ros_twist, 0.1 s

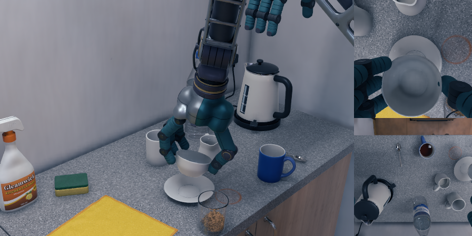R 646 -224 485, 0 0 -100, 0 100 0, 202, tips 0 -119 232, 37 116 235, 0 116 235, -37 116 235. L 678 98 138, 23 -8 -97, -93 -31 -19, 95, tips 0 59 231, 37 -48 234, 0 -64 235, -37 -54 234. Camera -90 957 840, 62 -64 -45, -71 -71 2

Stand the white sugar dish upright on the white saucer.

right_twist: {linear: {x: 0.000, y: 0.001, z: 0.000}, angular: {x: 0.00, y: 0.00, z: 0.00}}
right_gripper: {position: 0.202}
right_thumb: {thumb_x: 0.000, thumb_y: 0.000, thumb_z: 0.000}
right_index: {index_x: 0.000, index_y: 0.000, index_z: 0.000}
right_middle: {middle_x: 0.000, middle_y: 0.000, middle_z: 0.000}
right_ring: {ring_x: 0.000, ring_y: 0.000, ring_z: 0.000}
left_twist: {linear: {x: 0.046, y: -0.014, z: -0.124}, angular: {x: -0.63, y: 0.07, z: 0.11}}
left_gripper: {position: 0.080}
left_thumb: {thumb_x: 0.000, thumb_y: 0.000, thumb_z: 0.000}
left_index: {index_x: 0.000, index_y: 0.000, index_z: 0.000}
left_middle: {middle_x: 0.000, middle_y: 0.000, middle_z: 0.000}
left_ring: {ring_x: 0.000, ring_y: 0.000, ring_z: 0.000}
